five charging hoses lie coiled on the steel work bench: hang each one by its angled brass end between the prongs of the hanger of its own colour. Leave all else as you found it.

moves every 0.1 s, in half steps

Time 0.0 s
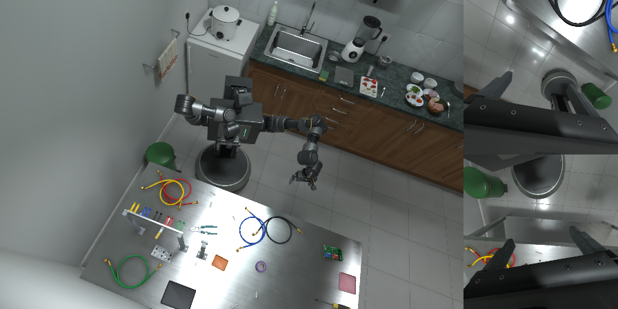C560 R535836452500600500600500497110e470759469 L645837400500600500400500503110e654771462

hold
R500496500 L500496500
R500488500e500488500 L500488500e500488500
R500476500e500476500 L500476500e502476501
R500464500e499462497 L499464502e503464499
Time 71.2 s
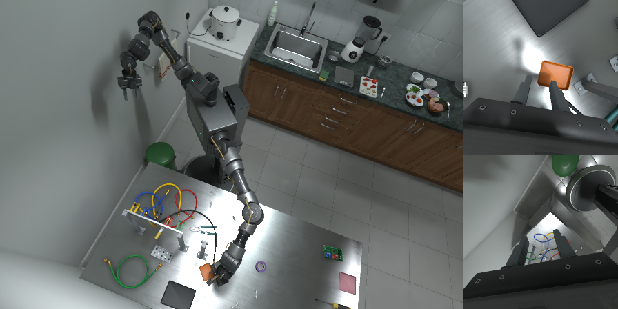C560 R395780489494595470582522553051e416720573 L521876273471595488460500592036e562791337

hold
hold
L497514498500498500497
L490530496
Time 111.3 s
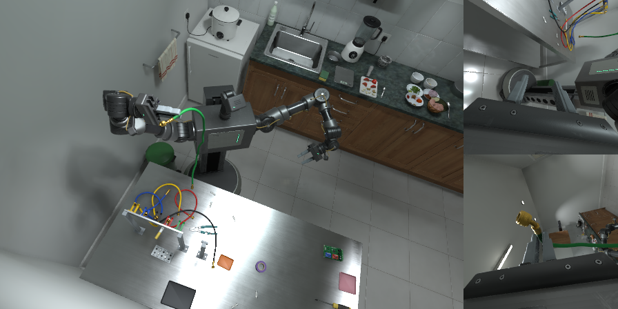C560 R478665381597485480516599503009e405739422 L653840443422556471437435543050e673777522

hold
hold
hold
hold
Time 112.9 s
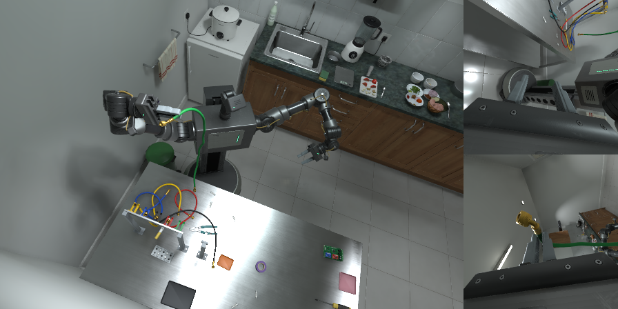C560 R478665381597485480516599503009e405739422 L653840443422556471437435543050e673777522

hold
hold
hold
hold
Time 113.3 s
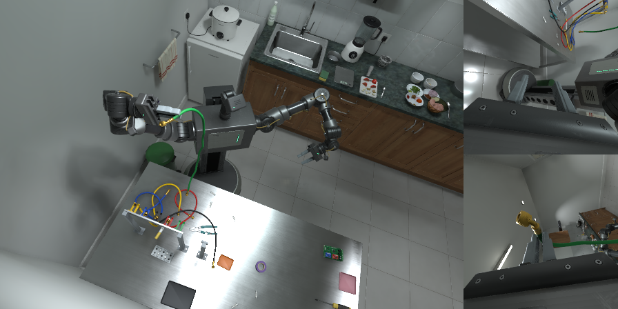C560 R478665381597485480516599503009e405739422 L653840443422556471437435543050e673777522

hold
hold
hold
hold
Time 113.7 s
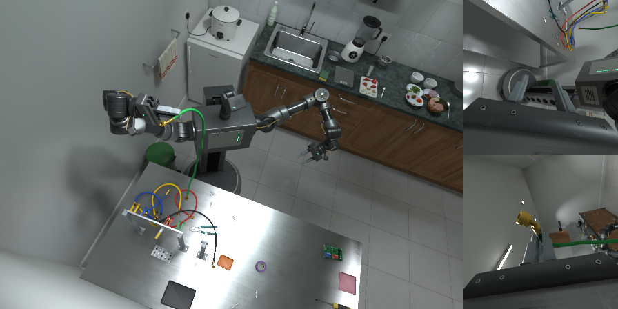C560 R478665381597485480516599503009e405739422 L653840443422556471437435543050e673777522

hold
hold
hold
hold
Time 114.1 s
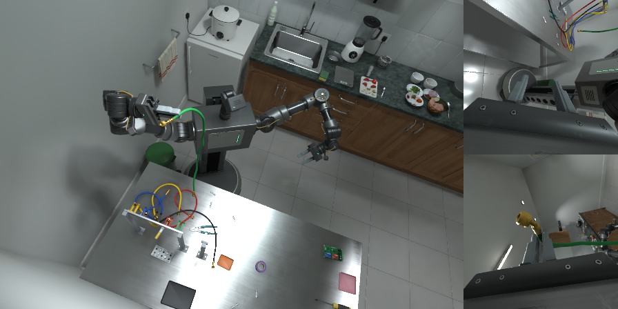C560 R478665381597485480516599503009e405739422 L653840443422556471437435543050e673777522

hold
hold
hold
hold
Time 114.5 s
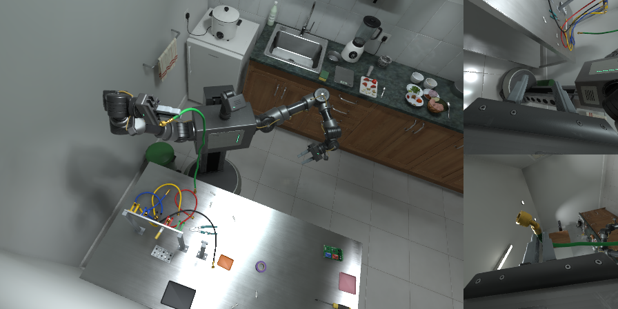C560 R478665381597485480516599503009e405739422 L653840443422556471437435543050e673777522

hold
hold
hold
hold
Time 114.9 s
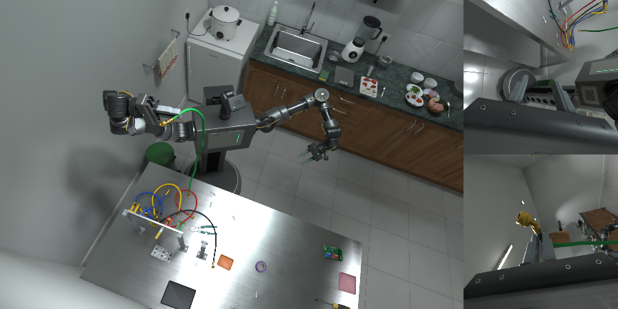C560 R478665381597485480516599503009e405739422 L653840443422556471437435543050e673777522

hold
hold
hold
hold
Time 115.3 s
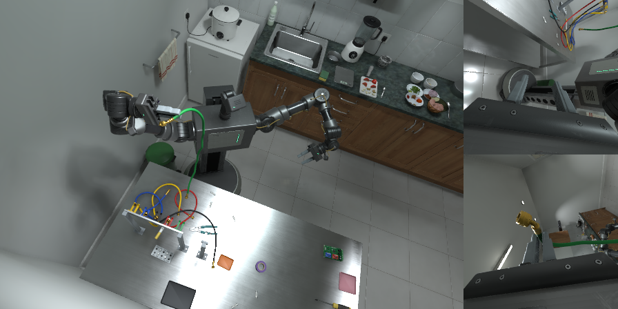C560 R478665381597485480516599503009e405739422 L653840443422556471437435543050e673777522

hold
hold
hold
hold
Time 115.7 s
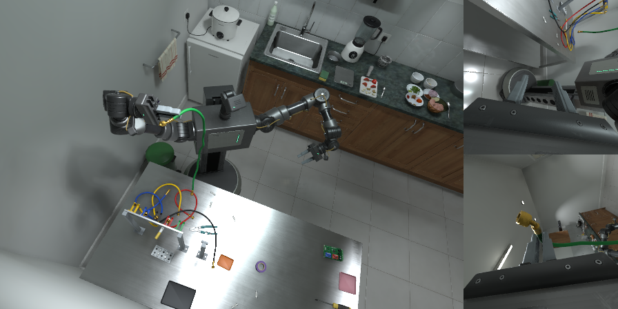C560 R478665381597485480516599503009e405739422 L653840443422556471437435543050e673777522

hold
hold
hold
hold
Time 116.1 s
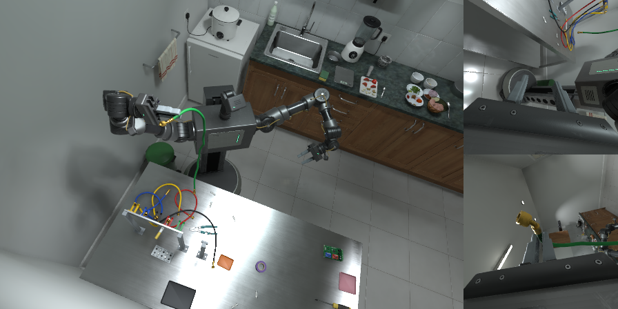C560 R478665381597485480516599503009e405739422 L653840443422556471437435543050e673777522

hold
hold
hold
hold
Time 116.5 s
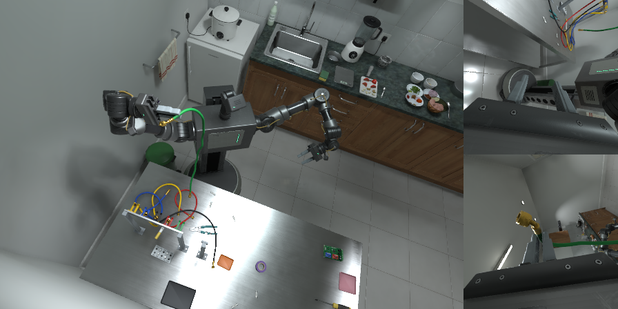C560 R478665381597485480516599503009e405739422 L653840443422556471437435543050e673777522

hold
hold
hold
hold
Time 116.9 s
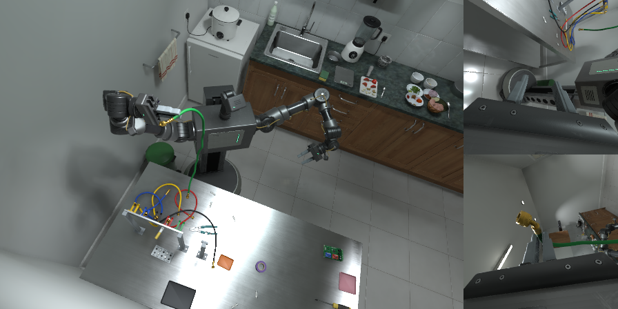C560 R478665381597485480516599503009e405739422 L653840443422556471437435543050e673777522

hold
hold
hold
hold
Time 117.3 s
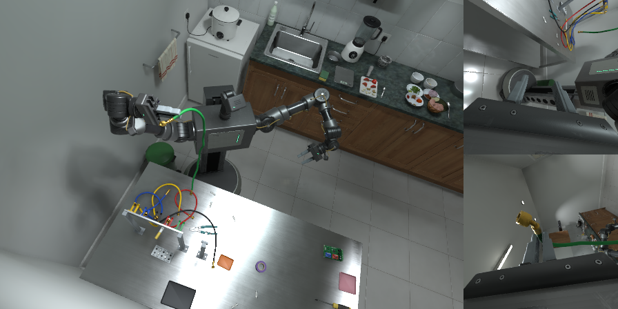C560 R478665381597485480516599503009e405739422 L653840443422556471437435543050e673777522

hold
hold
hold
hold
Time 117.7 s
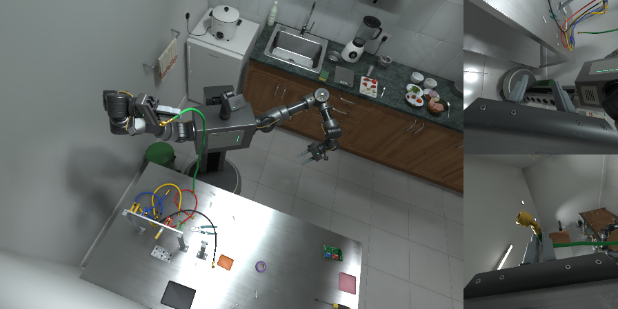C560 R478665381597485480516599503009e405739422 L653840443422556471437435543050e673777522

hold
hold
hold
hold
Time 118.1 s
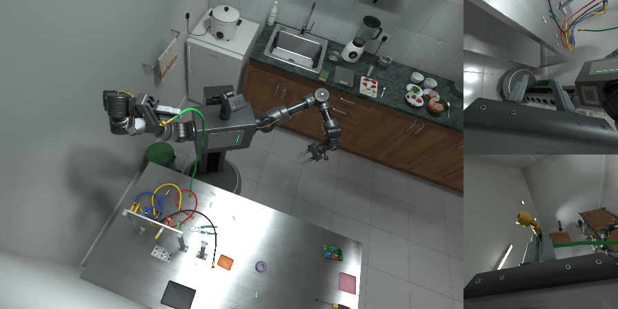C560 R478665381597485480516599503009e405739422 L653840443422556471437435543050e673777522

hold
hold
hold
hold
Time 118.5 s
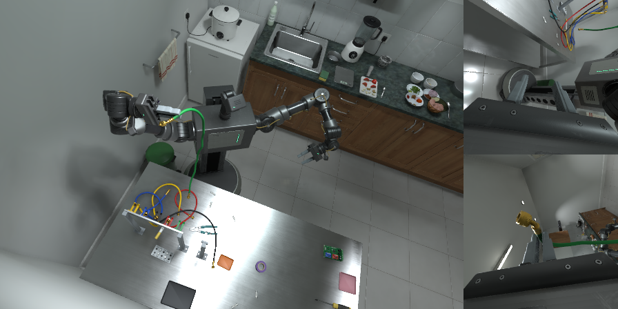C560 R478665381597485480516599503009e405739422 L653840443422556471437435543050e673777522

hold
hold
hold
hold
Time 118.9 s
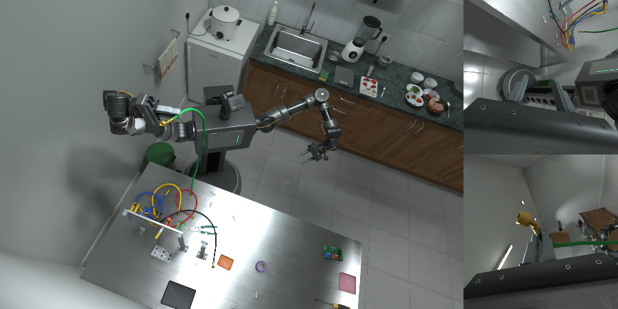C560 R478665381597485480516599503009e405739422 L653840443422556471437435543050e673777522

hold
hold
hold
hold
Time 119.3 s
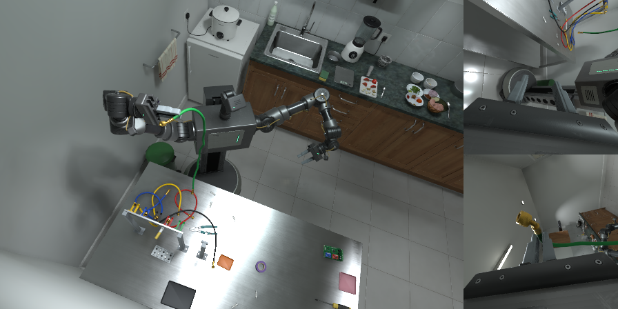C560 R478665381597485480516599503009e405739422 L653840443422556471437435543050e673777522

hold
hold
hold
hold
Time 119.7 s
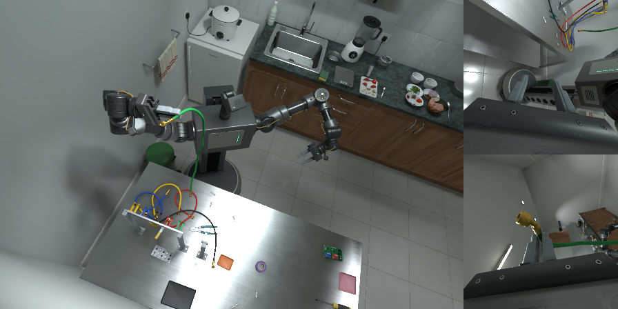C560 R478665381597485480516599503009e405739422 L653840443422556471437435543050e673777522

hold
hold
hold
hold
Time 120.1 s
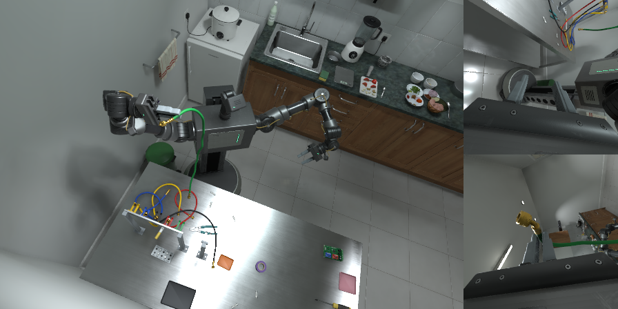C560 R478665381597485480516599503009e405739422 L653840443422556471437435543050e673777522

hold
hold
hold
hold
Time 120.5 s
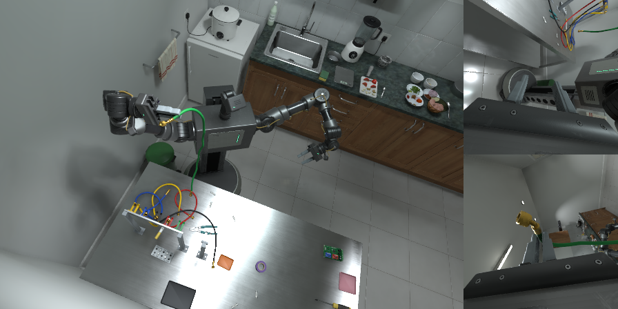C560 R478665381597485480516599503009e405739422 L653840443422556471437435543050e673777522

hold
hold
hold
hold
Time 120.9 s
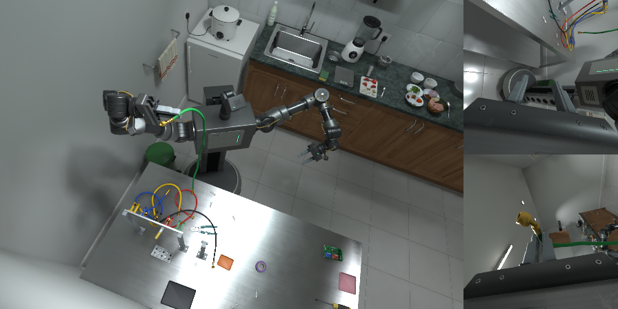C560 R478665381597485480516599503009e405739422 L653840443422556471437435543050e673777522

R501518487502502504500
R506540471505506510500
R509568451509510520500
R512586439510514525500
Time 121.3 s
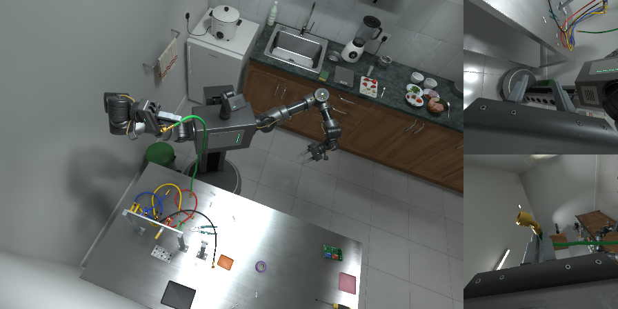C560 R479671377597491477510599505009e405740422 L653840443422556471437435543050e673777522

R513598433513514529500e495498511
R516602432513516532500
R516602432513516532500
R517604433512516533500
